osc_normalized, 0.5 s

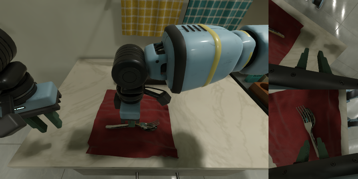R 429 8 861, -1 -1 -100, -100 4 1, 22. L 377 222 921, 0 0 -100, -34 94 0, 26. Base. Head 0 45. Camera 228 0 1203, 71 0 -71, 0 -100 0

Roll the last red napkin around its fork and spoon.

[-0.113, -0.188, 0.044, 0.001, 0.001, -0.495, 0.60, -0.051, -0.127, -0.101, 0.001, 0.000, -0.134, 0.53, 0.000, 0.000, 0.000, 0.000, 0.000]
